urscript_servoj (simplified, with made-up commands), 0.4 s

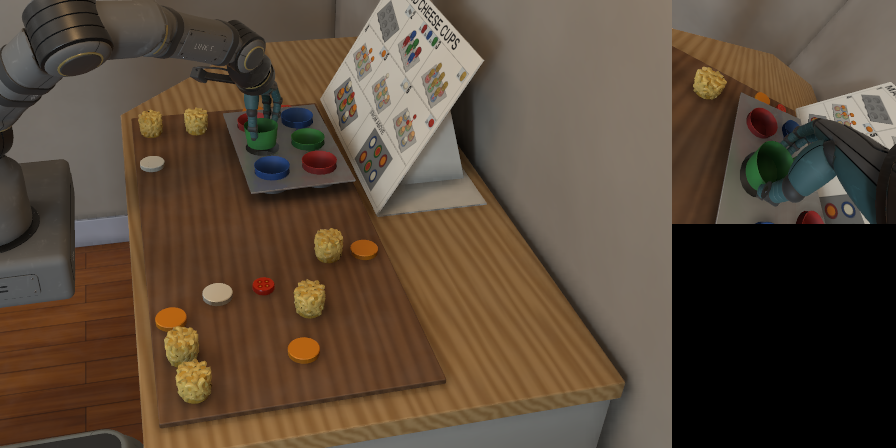R joints 42 45 68 104 -30 29 -24, 503 169 79, 0 0 -100, 56 83 0, 50, tips 13 7 105, 18 69 106, 3 68 105. Torso joints 532. Base. Camera 286 -1123 788, 22 79 -57, 97 -25 3
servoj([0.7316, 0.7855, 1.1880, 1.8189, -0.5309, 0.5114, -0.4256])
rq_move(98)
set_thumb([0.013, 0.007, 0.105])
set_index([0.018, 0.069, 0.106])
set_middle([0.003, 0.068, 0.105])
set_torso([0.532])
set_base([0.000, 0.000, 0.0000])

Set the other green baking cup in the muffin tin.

servoj([0.7073, 0.8094, 1.1419, 1.8330, -0.5521, 0.4641, -0.4264])
rq_move(144)
set_thumb([0.013, 0.011, 0.105])
set_index([0.018, 0.066, 0.105])
set_middle([0.004, 0.067, 0.105])
set_base([0.000, 0.000, 0.0002])
